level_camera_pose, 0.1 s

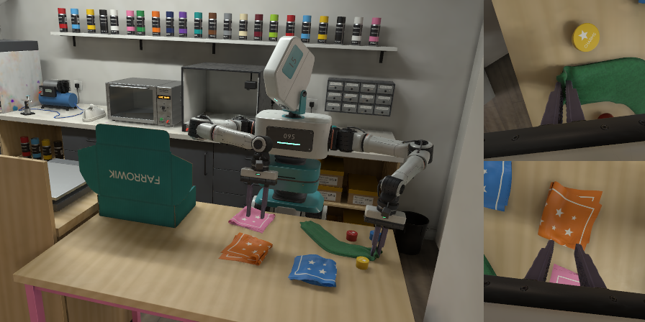R 74 635 1296, -5 98 -21, -97 0 26, 41. L 504 730 1215, -7 100 1, -96 -7 27, 7. Base. Camera 747, 1 32 95, 100 -4 0
R519659574495598479403500526041 L626683554493600501404493527007 B500500500

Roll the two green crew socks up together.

L625682554502600499404502527004
